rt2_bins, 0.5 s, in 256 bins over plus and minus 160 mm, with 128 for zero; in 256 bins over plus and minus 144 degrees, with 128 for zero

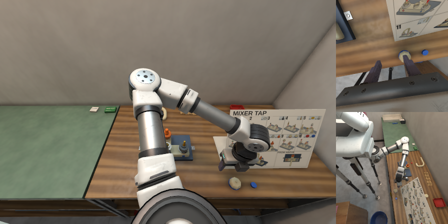R 510 -194 906, 1 1 -100, 20 -98 -1, 60. Base. Head 11 45. Camera 250 16 1446, 70 14 -70, 20 -98 0

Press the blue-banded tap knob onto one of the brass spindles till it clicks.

0 113 94 96 128 128 128 117 128 128 128 128 128
